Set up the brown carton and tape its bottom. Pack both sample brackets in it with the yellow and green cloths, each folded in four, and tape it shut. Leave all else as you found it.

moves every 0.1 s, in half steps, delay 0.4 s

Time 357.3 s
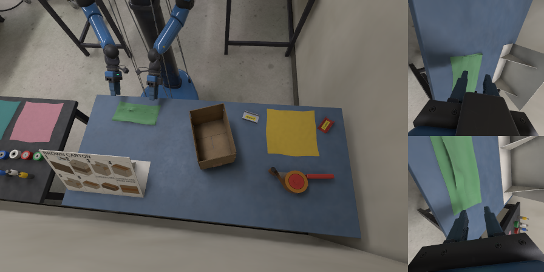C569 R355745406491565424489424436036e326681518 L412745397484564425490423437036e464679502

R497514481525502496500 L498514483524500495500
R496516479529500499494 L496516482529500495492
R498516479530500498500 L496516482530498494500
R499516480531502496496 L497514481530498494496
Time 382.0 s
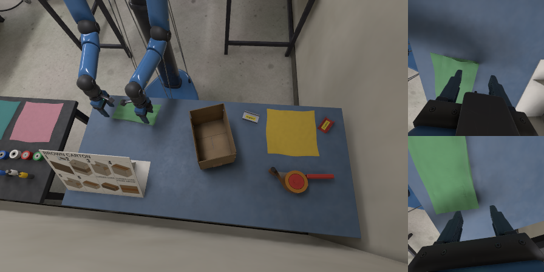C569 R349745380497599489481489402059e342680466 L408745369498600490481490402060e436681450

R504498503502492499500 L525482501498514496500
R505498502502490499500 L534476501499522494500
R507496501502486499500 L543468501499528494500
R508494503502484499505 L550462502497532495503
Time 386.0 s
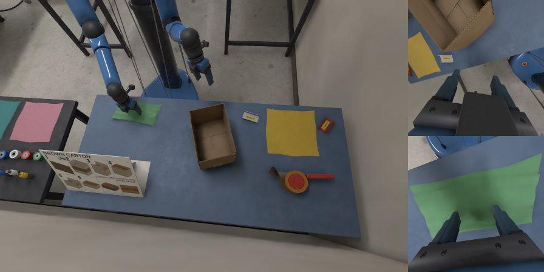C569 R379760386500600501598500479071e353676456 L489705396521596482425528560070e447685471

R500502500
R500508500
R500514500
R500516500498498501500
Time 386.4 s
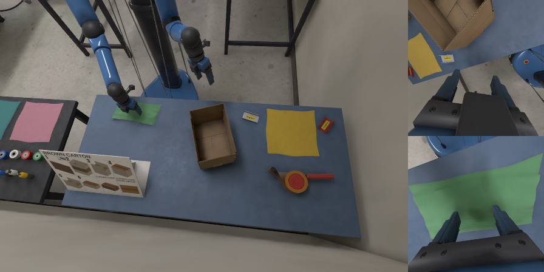C569 R379761386500600500598500479071e353676456 L489704397521596483426527561070e447685471

R502512499
R503508501
R500504500
R500502500
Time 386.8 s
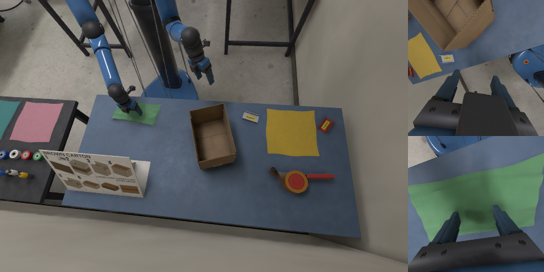C569 R379763386500600500598500479071e353675455 L489704397521596483426527561070e447685471

hold
hold
hold
hold
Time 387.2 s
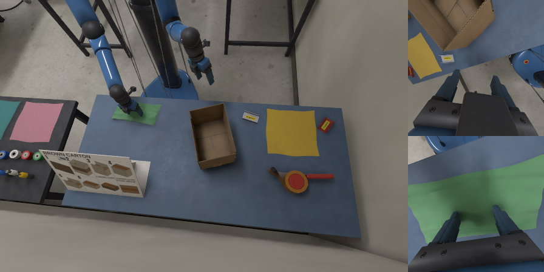C569 R379765385500600500598500480071e353675455 L489704397521596483426527561070e447685471

R498500501
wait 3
R498498501500500500477
hold
R500500500
hold
hold
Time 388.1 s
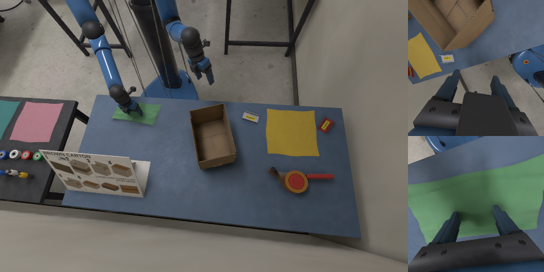C569 R379765385500600500598500480071e353675455 L489704397521596483426527561070e447685471

hold
hold
R500502500
R500504500500500500475
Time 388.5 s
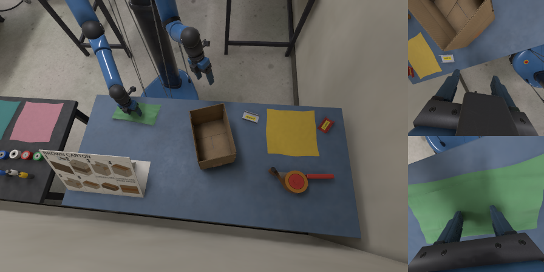C569 R379765385500600500598500480052e353675455 L489704397521596483426527561070e447685471

hold
hold
R501500502
R501502502500500500477
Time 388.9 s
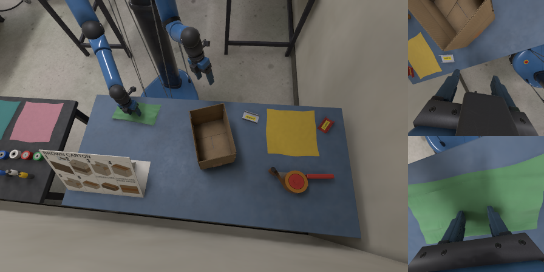C569 R379765385500600500598500480042e353675455 L489704397521596483426527561070e447685471

hold
hold
R498502501
R498504501
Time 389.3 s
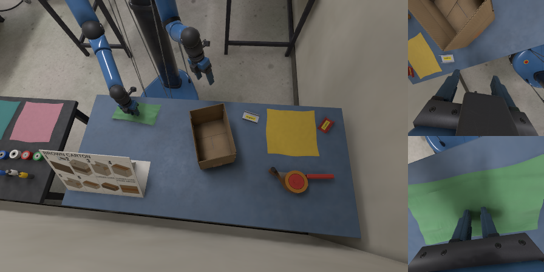C569 R379766385500600500598500480017e353675454 L489704397521596483426527561070e447685471

R500506500
hold
hold
hold
hold
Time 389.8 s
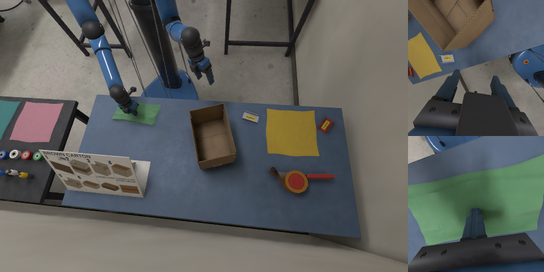C569 R379766385500600500598500480000e354675454 L489704397521596483426527561070e447685471

R500500500 L500500500
R498498501501502497511
R498496501
R500496500500500500528
R500496500
hold
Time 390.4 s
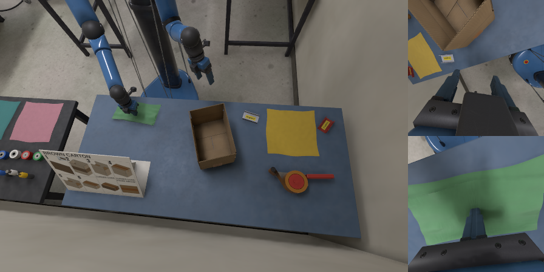C569 R379766386500600500598500480000e354675454 L489705397521596483426527561070e447685471

hold
R500500500500500500518
hold
hold
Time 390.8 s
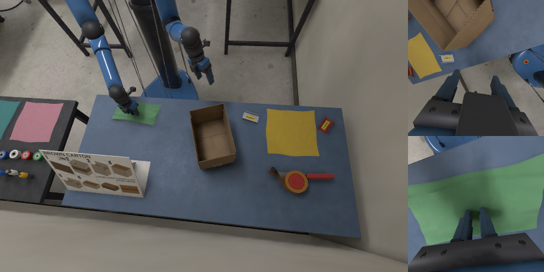C569 R379765385501600500598500479020e353675454 L489705397521596483426527561070e447685471

hold
R500500500500500500517
hold
hold
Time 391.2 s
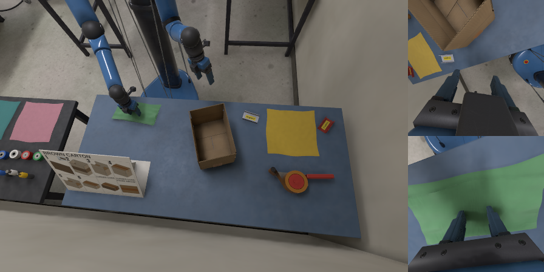C569 R379765386500600500598500479046e353675455 L489704397521596483426527561070e447685471

hold
R500498500500500500509
hold
hold
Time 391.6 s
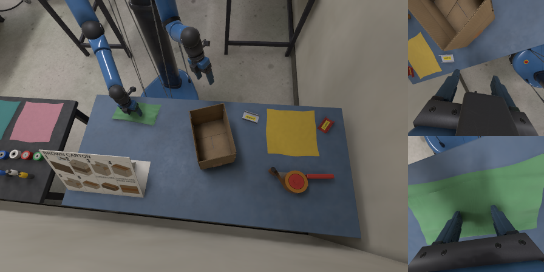C569 R379765385500600500598500479063e353675454 L489704397521596483426527561070e447685471

hold
R501502502
hold
R501502502
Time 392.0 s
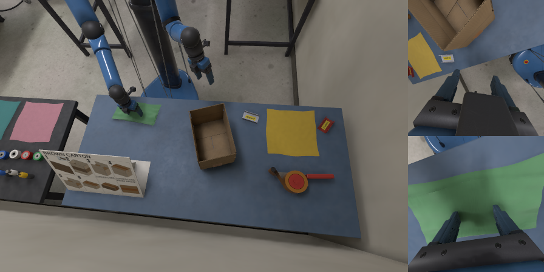C569 R379765385500600500598500479072e353675454 L489704397521596483426527561070e447685471

R500504500
hold
R500500500
hold
hold
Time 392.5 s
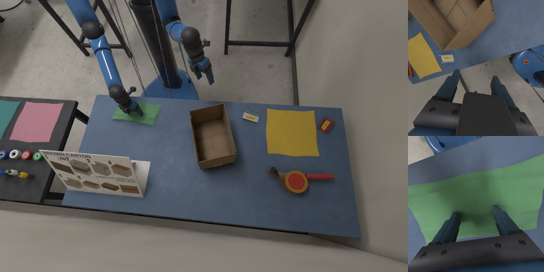C569 R379765386500600500598500479072e353675454 L489705397521596483426527561070e447685471

R500502500
R500504500
hold
R500506500
R500506500500500500500
hold
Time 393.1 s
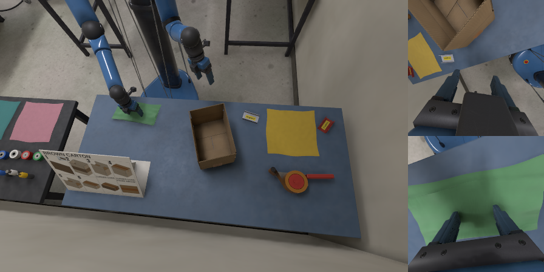C569 R379766386500600500598500479072e353675454 L489704397521596483426527561070e447685471

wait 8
R500504500500500500490
hold
hold
R500506500
hold
hold
R499506503500500500490
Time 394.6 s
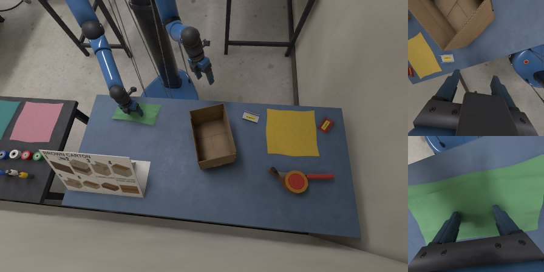C569 R379766386500600500598500479072e354674454 L489704397521596483426528561070e447685471

R499506503500500500490
R498506501500500500497
hold
hold
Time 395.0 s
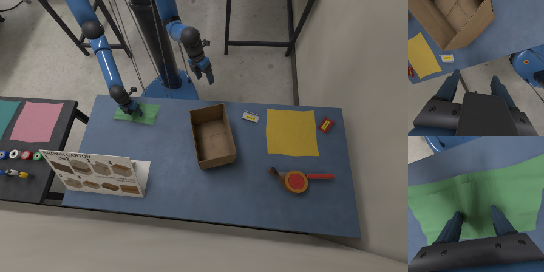C569 R379766385500600500598500479062e354674454 L489704397521596483426528561070e447685471

hold
R499506503500500500490
R499506503500500500490
R499506503502500499497
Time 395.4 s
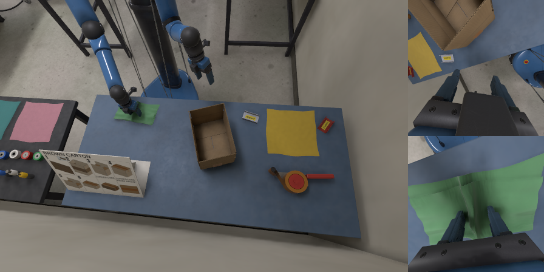C569 R379766385500600500598500479050e354674454 L489704397521596483426528561070e447685471

hold
R499506503500500500500
hold
hold
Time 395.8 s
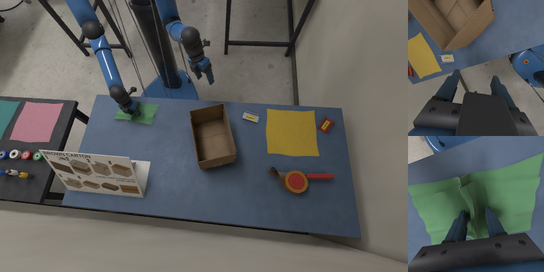C569 R379766385500600500598500479040e354675454 L489704397521596483426527561070e447685471

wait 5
R499508503500500500490
R499508503500500500490
R499506503502500499490
hold
R498506501500500500497
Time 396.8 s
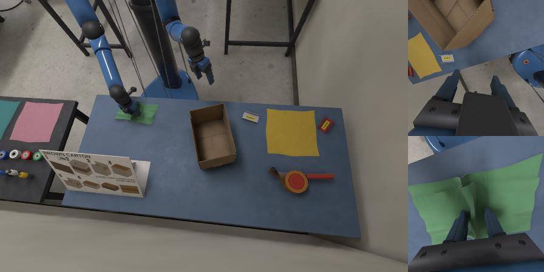C569 R379766385500600500598500479038e354674454 L489704397521596483426528561070e447685471

hold
hold
R498508501500500500508
R498506501
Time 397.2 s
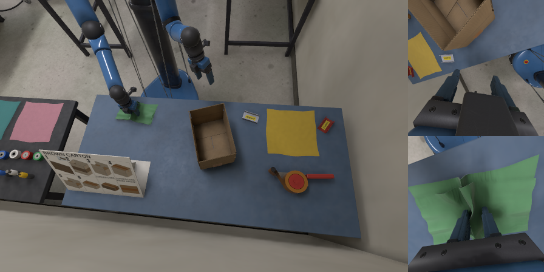C569 R379766385500600500598500479028e354674454 L489704397521596483426527561070e447685471

hold
R498506501501500502490
hold
hold
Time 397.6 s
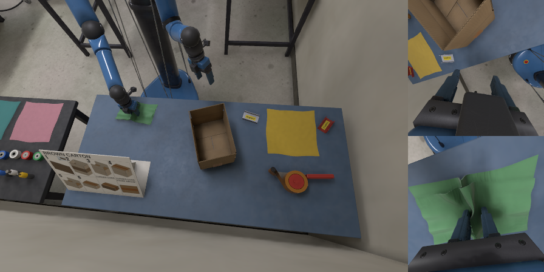C569 R379766385501600500598499479025e354674454 L489704397521596483426528561070e447685471

hold
R499506503500500500497
hold
hold
hold
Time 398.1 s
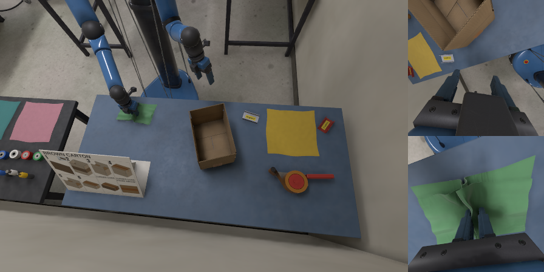C569 R379766385500600500598500479016e354674454 L489704397521596483426527561070e447685471

R498506501500500500493
R498506501500500500493
hold
hold
hold
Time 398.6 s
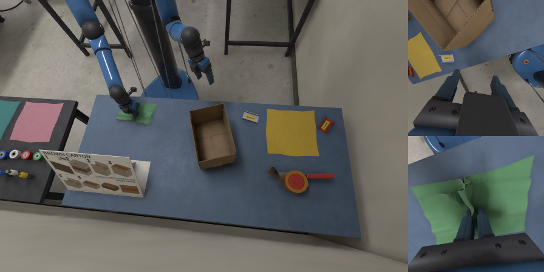C569 R379766385500600500598500479013e354674454 L489704397521596483426527561070e447685471

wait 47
R498498501
R498494501
R498486501
R499478503
R501470502
R500464500
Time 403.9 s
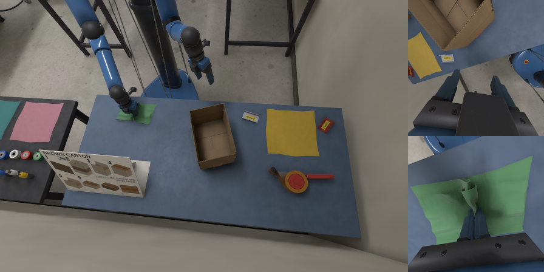C569 R379766386500600500598500479005e353675454 L489704397521596483426527561070e447685471

R498462501501498502500
R500460500
R502454499
R500450500
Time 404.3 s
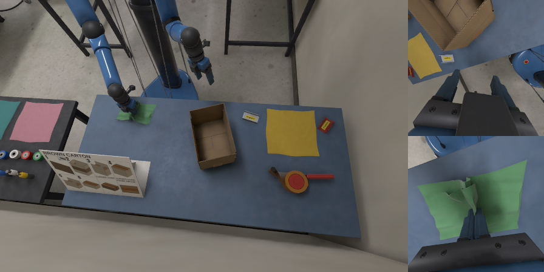C569 R379762386500600500598500479005e353676457 L489704397521596483426527561070e447685471

R500446500
R499444498
R498442496500502500500
R496444493499506498500
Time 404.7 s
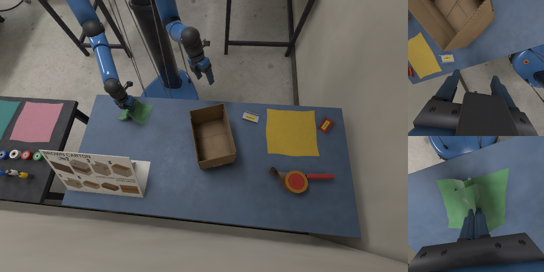C569 R379752386500600500598500480005e352677459 L489704397521596483426527561070e447685471

R494446487498510496500
R489446483497516495500
R485446479496522493500
R480448474496526491500
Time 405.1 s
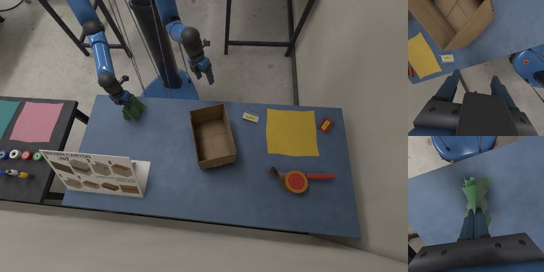C569 R379741385500600500598500480005e351678460 L489704397521596483426527561070e447685471

R479448472497528490500
R479448472497528490500
R478448469495528489500
R476450470495528489500
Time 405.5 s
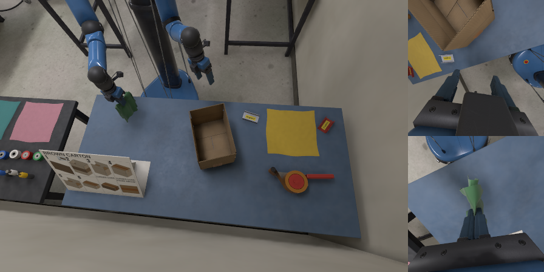C569 R377728382503600498595497470005e350677459 L489705397521596483426527561070e447685471

R473454469494528492500
R470456466492528493500
R467458465491528491500
R464462464489528492500
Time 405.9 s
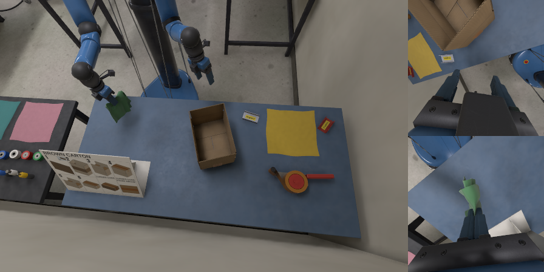C569 R371715375511599492585487448005e348676456 L489704397521596483426527561070e447685471

R462464463489526492500
R462464463489526492500
R462464463487528493500
R461464462487528493500
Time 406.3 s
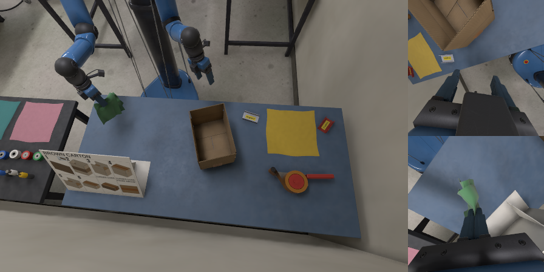C569 R365705368515598484570478432005e345675452 L489704397521596483426527561070e447685471

R461462462489528492500
R460464464489526492500
R464468469489524492500
R471472474490520494500
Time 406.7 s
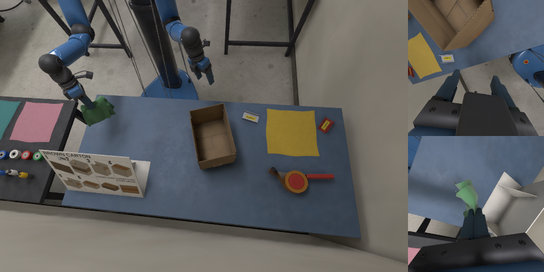C569 R356697360516595472553468421005e342674450 L489704397521596483426527561070e447685471

R479480481494514496500
R487488488495510498500
R495494494
hold
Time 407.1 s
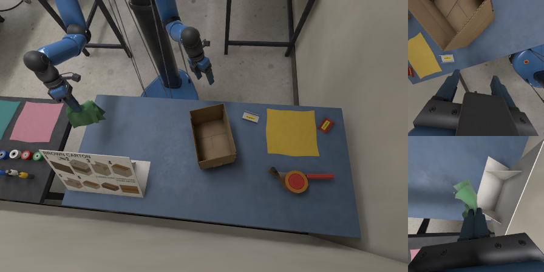C569 R347689352515591461534458416005e339672447 L489705397521596483426527561070e447685471

hold
hold
hold
hold
